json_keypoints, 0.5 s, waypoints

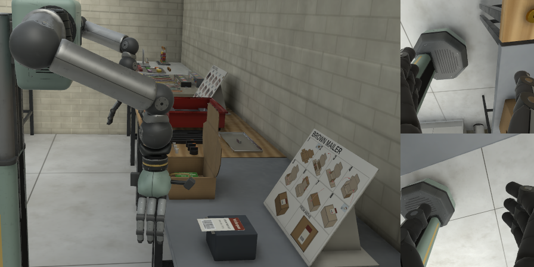R 338 -542 907, 1 -1 -100, -22 -98 0, 99, tips 0 -59 145, 23 58 147, 0 58 147, -23 58 147. L 300 395 952, 0 -10 -100, 98 -18 2, 126, tips 0 76 145, 23 -74 147, 0 -74 147, -23 -74 147. Base. Camera 235 -1632 1415, 18 95 -24, 98 -17 5
{"right": {"points": [336.8, -541.7, 1027.3, 351.4, -484.2, 907.2, 324.9, -600.6, 907.5], "thumb": [0.0, -59.4, 145.2], "index": [23.0, 57.7, 146.6], "middle": [0.0, 57.7, 146.7], "ring": [-23.0, 57.5, 146.7]}, "left": {"points": [300.1, 406.6, 1071.5, 372.2, 382.3, 953.4, 228.4, 408.1, 950.8], "thumb": [0.0, 75.8, 144.9], "index": [23.0, -74.1, 146.6], "middle": [0.0, -73.5, 146.5], "ring": [-23.0, -73.7, 146.7]}, "base": [0.0, 0.0, 0.000]}

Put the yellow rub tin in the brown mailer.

{"right": {"points": [342.5, -546.9, 1022.5, 356.4, -488.6, 902.5, 329.8, -605.3, 902.4], "thumb": [0.0, -59.8, 145.2], "ring": [-23.0, 57.9, 146.6]}, "left": {"points": [306.0, 401.0, 1072.0, 377.4, 377.1, 953.4, 233.7, 403.1, 951.6], "thumb": [0.0, 75.7, 144.6], "index": [23.0, -73.7, 147.1], "middle": [0.0, -73.3, 146.9], "ring": [-23.0, -74.0, 146.6]}, "base": [89.6, -89.0, -0.006]}
